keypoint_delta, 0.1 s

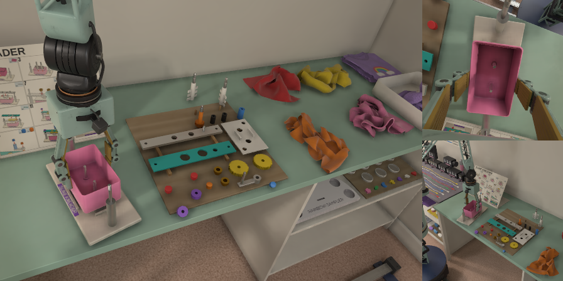R -215 692 613, 0 100 -1, -79 0 -61, 99. Base. Camera 780, 10 66 75, 99 -14 0

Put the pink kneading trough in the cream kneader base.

R499510501492499494508499506 B500500500
